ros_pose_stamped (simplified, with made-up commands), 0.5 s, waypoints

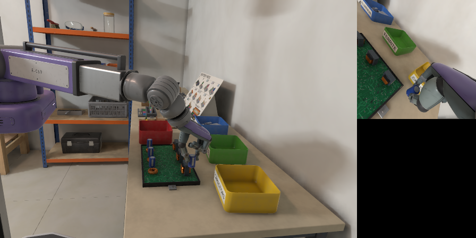R 611 -360 110, -1 0 -100, 99 15 -1, 0, tips 15 31 122, 16 61 122, 7 32 70, -8 28 65, -16 31 56. Base. Camera 372 -958 417, 28 92 -28, 96 -28 6
pose: {position: {x: 0.6110, y: -0.3601, z: 0.1096}, orientation: {x: -0.654, y: -0.757, z: 0.001, w: 0.003}}
gripper: {position: 0.0000}
thumb: {thumb_x: 0.0150, thumb_y: 0.0315, thumb_z: 0.1217}
index: {index_x: 0.0163, index_y: 0.0610, index_z: 0.1220}
middle: {middle_x: 0.0066, middle_y: 0.0320, middle_z: 0.0703}
ring: {ring_x: -0.0080, ring_y: 0.0282, ring_z: 0.0652}
little: {little_x: -0.0164, little_y: 0.0307, little_z: 0.0562}
base: {forward: 0.0000, left: 0.0000, turn_left: 0.000}

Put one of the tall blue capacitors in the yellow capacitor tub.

pose: {position: {x: 0.7349, y: -0.4326, z: 0.1002}, orientation: {x: -0.658, y: -0.753, z: 0.002, w: -0.001}}
thumb: {thumb_x: 0.0203, thumb_y: 0.0671, thumb_z: 0.1028}
index: {index_x: 0.0232, index_y: 0.0264, index_z: 0.1061}
middle: {middle_x: 0.0065, middle_y: 0.0320, middle_z: 0.0707}
ring: {ring_x: -0.0082, ring_y: 0.0285, ring_z: 0.0644}
little: {little_x: -0.0162, little_y: 0.0309, little_z: 0.0574}
base: {forward: 0.0000, left: 0.0001, turn_left: 0.000}
